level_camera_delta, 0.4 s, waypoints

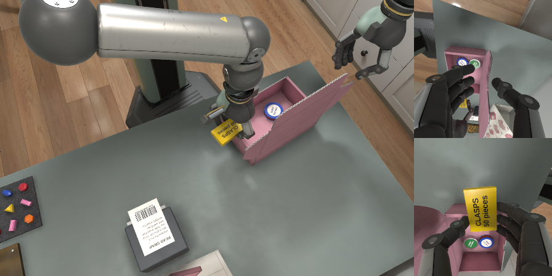R 66 713 365, -1 100 0, -61 -1 79, 43, tips 0 -31 144, 23 30 146, 0 30 146, -23 30 146. L 341 587 455, -15 98 -13, 59 -2 -81, 29, tips 0 24 145, 23 -23 146, 0 -22 146, -23 -23 147. Base. Camera 835, 0 91 42, 100 0 0

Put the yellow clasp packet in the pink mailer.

R574520538500500500485t500509497i500495499m500494499r500495499 L500500500500500500501t500500500i500500500m500499500r500500500 B500500500
